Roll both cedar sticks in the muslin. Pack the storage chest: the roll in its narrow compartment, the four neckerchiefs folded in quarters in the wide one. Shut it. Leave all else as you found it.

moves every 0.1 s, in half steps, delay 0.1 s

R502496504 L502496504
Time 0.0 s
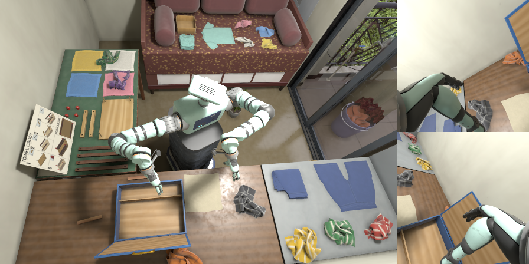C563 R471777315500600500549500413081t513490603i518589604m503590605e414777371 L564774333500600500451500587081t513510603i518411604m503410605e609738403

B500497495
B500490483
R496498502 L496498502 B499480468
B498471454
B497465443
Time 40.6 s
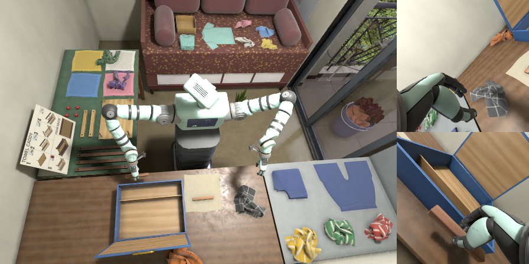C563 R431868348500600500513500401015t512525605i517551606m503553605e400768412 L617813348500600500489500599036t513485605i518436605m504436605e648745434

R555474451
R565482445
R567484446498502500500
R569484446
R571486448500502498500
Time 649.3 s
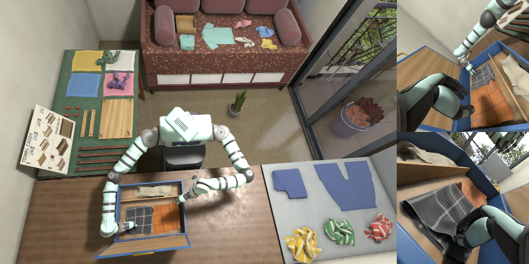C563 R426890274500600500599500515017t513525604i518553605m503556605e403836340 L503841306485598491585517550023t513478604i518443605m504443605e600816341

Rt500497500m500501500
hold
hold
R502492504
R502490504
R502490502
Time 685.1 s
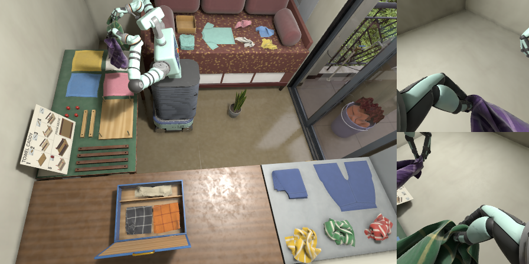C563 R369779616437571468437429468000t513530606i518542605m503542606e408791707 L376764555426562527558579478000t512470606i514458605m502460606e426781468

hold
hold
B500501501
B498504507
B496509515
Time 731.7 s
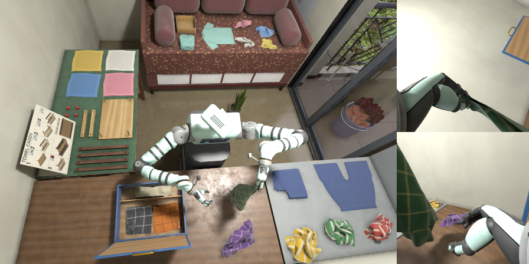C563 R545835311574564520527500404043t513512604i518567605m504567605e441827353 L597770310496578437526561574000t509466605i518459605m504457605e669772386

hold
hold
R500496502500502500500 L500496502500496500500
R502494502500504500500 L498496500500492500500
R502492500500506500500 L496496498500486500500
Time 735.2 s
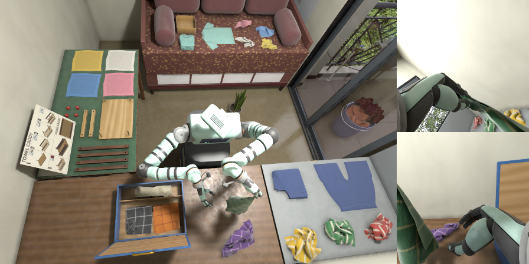C563 R547822305575564484479500402043t513512604i518567605m504567605e449816344 L594766300556578472442561554000t510466605i518459605m504458605e612748374

R504488500500508500500 L500494496498480500500
R504488500500508500500 L498496496500480500500
R502488500500508500500 L498496496500480500500
R502490500500508500500 L500496496500480500500
R504490500500508500500 L500494496500482500500
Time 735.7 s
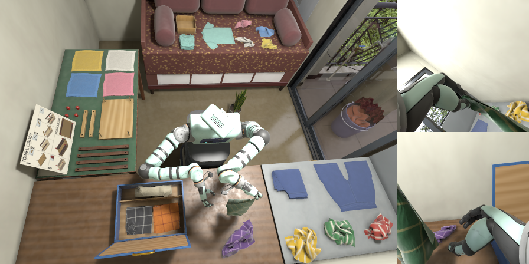C563 R548820304574564479472500404043t513512604i518567605m504567605e451814343 L593766298560578482434561543000t510466605i518459605m504458605e602750373

R504490500500506502500 L500494498498484498500
R504492502500504502500 L502496498498488498500
R504494502500504500500 L502498500500492500500
R504494502 L502496502500496500500
L502496504498498500500
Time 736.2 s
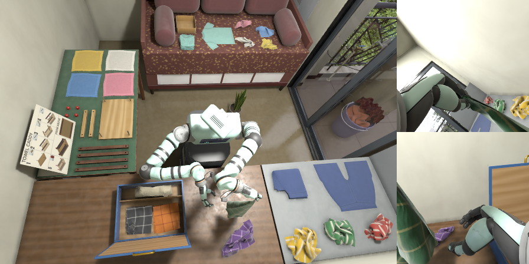C563 R548819304572564475467500406043t513512604i518567605m504567605e453812341 L593765297562578490429561534000t510466605i518459605m504458605e593754370

hold
L502498504500500500500
hold
hold
hold
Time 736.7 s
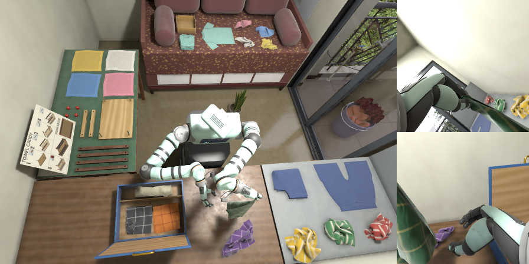C563 R548818304572564475467500406043t513512604i518567605m504567605e454812341 L593765297563577491429562533000t510466605i518459605m504458605e593755370

L504498504
R504496502 L506498504
hold
hold
hold
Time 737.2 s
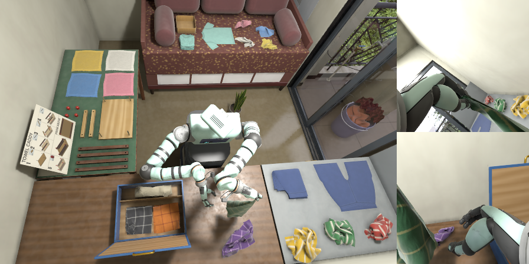C563 R548818303572564475467500406043t513512604i518567605m504567605e454812341 L593765297562577490428562533000t510466605i518459605m504458605e593754370

hold
hold
hold
hold
hold
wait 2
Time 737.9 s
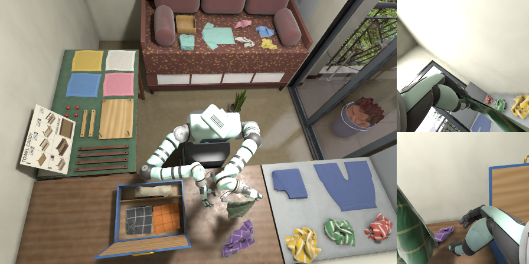C563 R548818303572564475467500406043t513512604i518567605m504567605e454812341 L593765297563577490429562533000t510466605i518459605m504458605e593754370

hold
hold
hold
hold
hold
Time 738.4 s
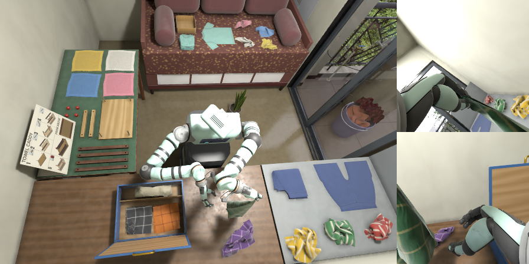C563 R548818303572564475467500406043t513512604i518567605m504567605e454812341 L593765297563577490429562533000t510466605i518459605m504458605e593754370

hold
R510502501498502500500
R520508499498504500500
R530514496500504498500
R536520492500506498500
R538522492498506498500
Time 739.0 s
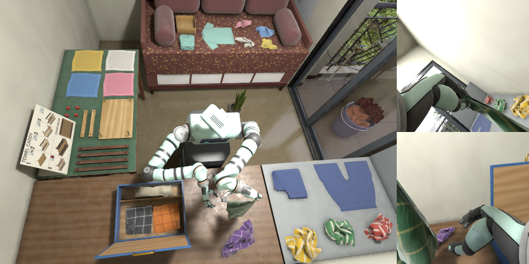C563 R552820302572564473465500406043t513512604i518567605m504567605e458813338 L593765297563577490429562533000t510466605i518459605m504458605e593754370

R538520494498506498500
R538520492498506498500
R538520492498506498500
R535522490
R533524488500502498500
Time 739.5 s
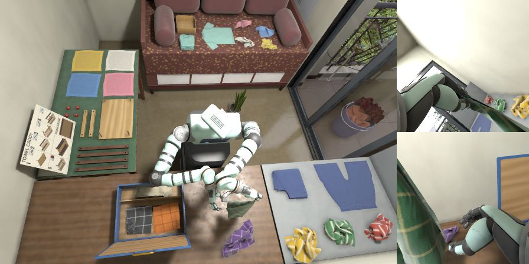C563 R562827299572562468459500409043t513512604i518567605m504567605e469818333 L593765297563577490429562533000t510466605i518459605m504458605e593754370

R533524486e534538492
R531524484e534550496
R525520485e530546498
R519514489e522534499
R514508493e518528501
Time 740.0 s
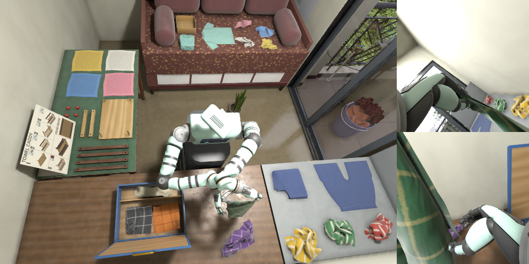C563 R570834294572562468459501409043t513512604i518567605m504567605e478828331 L593765297562577490429562533000t510466605i518459605m504458605e593754370

R510504497e514522503
Re506514502
hold
hold
hold
hold
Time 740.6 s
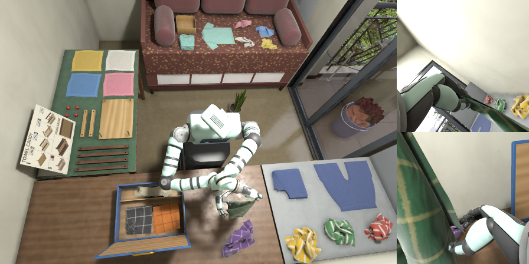C563 R572836293572561468459500409043t513512604i518567605m504567605e481833331 L593765297562577490429562533000t510466605i518459605m504458605e593754370

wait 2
R502490500t500504500i500496500m500496500e506506500
R504486498t500506500i500495500m500495500e510510501
R504486500i500495500m500495500e512512501
R504486500t500505500i500495500m500495500e510510501
Rt500504500i500495500m500495500e508506500
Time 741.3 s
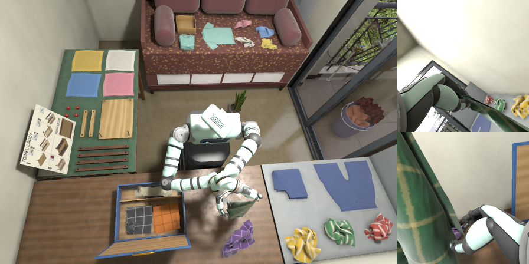C563 R573835292572562468459500409034t513516605i518562605m504563605e482834331 L593765297562577490429562533000t510466605i518459605m504458605e593754370

R502494502t500504500i500495500m500495500
Rt500504500i500495500m500495500
Rt500504500i500495500m500495500
Rt500504500i500495500m500494500
Rt500504500i500494500m500494500
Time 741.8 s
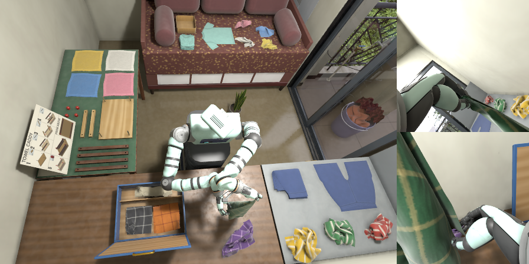C563 R573834292572561468459500409021t513522605i518555605m504555606e483835331 L593765297562577490429562533000t510466605i518459605m504458605e593754370

Rt500505500i500494500m500494500
Rt500505500i500494500m500494500
Rt500505500i500494500m500494500
Rt500505500i500494500m500494500
Rt500505500i500494499m500494500
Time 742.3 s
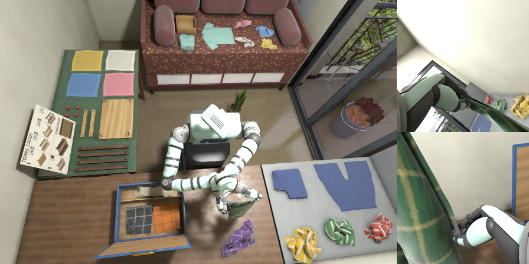C563 R573834292572561468459500409004t513529605i518546606m504545606e483835331 L593765297562577490429562533000t510466605i518459605m504458605e593754370

Rt500505500i500493498m500494499
Rt500506499m500495499
Rt500507499
Rt500506498i499497499m500498499
Rt501513496i498492497m500496498
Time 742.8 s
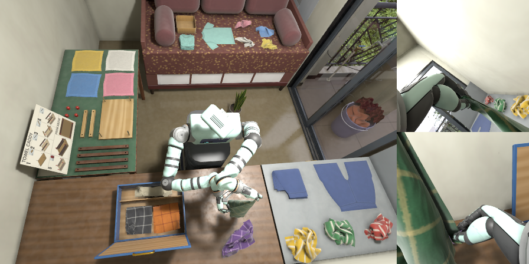C563 R573834292572561468459500409000t513531605i519542606m504540606e483835331 L593765297562577490429562533000t510466605i518459605m504458605e593754370

Rt501519493i498488495m501493497
Rt502520492i498487494m501493496
hold
Rt501520492m499493496
Ri495490495
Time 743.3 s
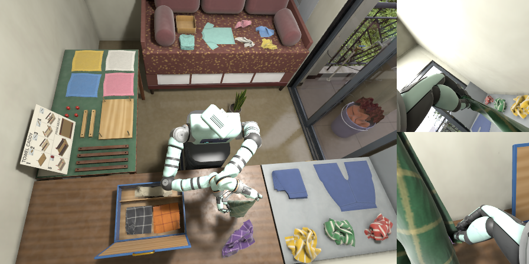C563 R573834292572561468459500409000t513533605i522540605m505539606e483835331 L593765297562577490429562533000t510466605i518459605m504458605e593754370

Ri495491496
hold
hold
hold
hold
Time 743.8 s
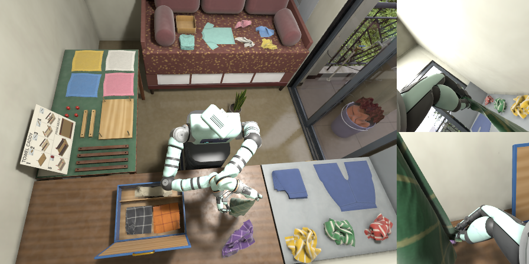C563 R573834292572561468459500409000t511536604i521538604m502539606e483835331 L593765297563577490429562533000t510466605i518459605m504458605e593754370

hold
hold
hold
hold
hold
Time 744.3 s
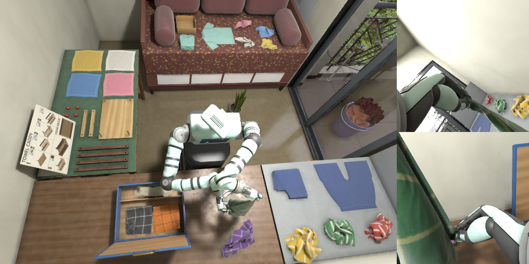C563 R573834292572561468459500409000t511536604i521538604m502539606e483835331 L593765297563577490429562533000t510466605i518459605m504458605e593754370

hold
hold
hold
hold
hold
hold
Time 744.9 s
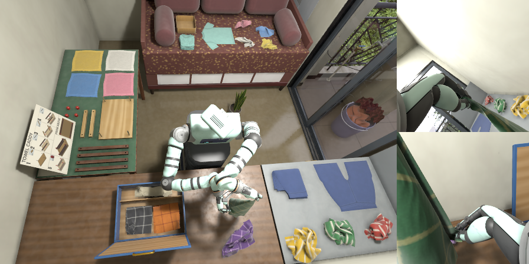C563 R573834292572561468459500409000t511536604i521538604m502539606e483835331 L593765297563577490429562533000t510466605i518459605m504458605e593754370

hold
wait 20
R494492502500498506500 L506498504502504502500
R484486501501496512500 L512498505506508502500
R474480503501494516500 L516498507510514503500
R468478500501490520500 L520500507512518505500
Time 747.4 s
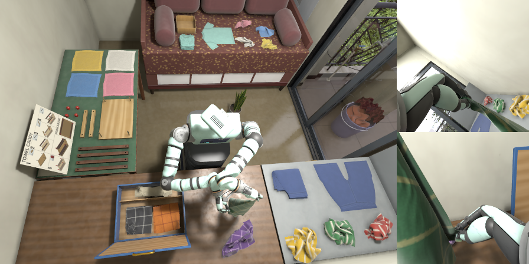C563 R570832292569566470461499408000t511536604i521538604m502539606e480831331 L595765297561578490430560538000t510466605i518459605m504458605e598752371

R468476500503490522500 L522502507514520505500
R468474500505490524500 L522506505514520505500
R468474500505490524500 L522508505512520505500
R468476500503490524500 L522508507512520505500e559506491
R472474500503490522500 L520510507514520507500
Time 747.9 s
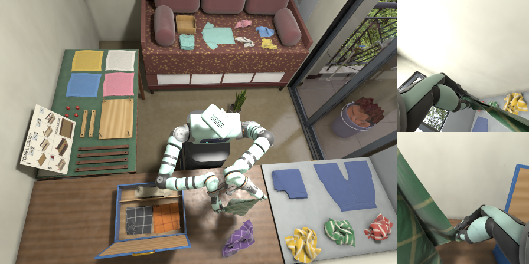C563 R561827292557579477470494405000t511537604i522539604m502539606e475823331 L599767298557582489436552556000t510466605i518459605m504458606e610750371

R474474501503490522500 L520512505514520507500
R474474501503490524500 L522516505514520505500
R476474503503490524500 L522518507514520505500
R478474503503490522500 L520518505514520505500
R480474503503490522500 L520520505514520505500
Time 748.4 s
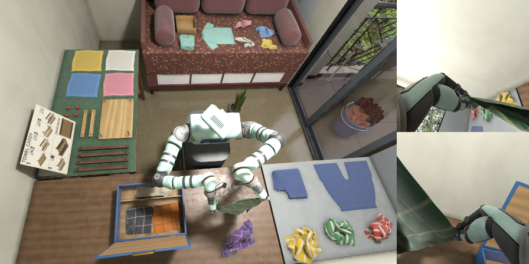C563 R553821291540590484481491402000t511537604i522539604m502539606e472814332 L605772299550586489447541574000t510466605i518459605m504457606e626752371

R482476501503490524500 L520524505514520505500
R484476503503490524500 L520524505514520505500
R486476503503490522500 L522526505514520505500
R488476503503490522500 L522530505514518505500
R488476503503490524500 L520532505512518505500
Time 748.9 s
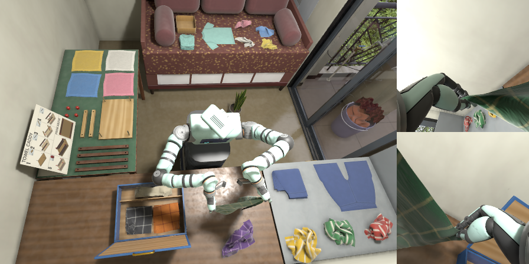C563 R547815292519598490494491401000t512538604i522539604m502539606e473804332 L610780299545589491463527589000t509466605i518459605m504457606e642759370

R490478503503490524500 L518534505512520505500
R494480506503490522500 L520534505514520505500
R498480506503490522500 L520536505514520505500
R500480506503492522500 L520540505514520507500
R502482506503492522500 L520542505514520505500
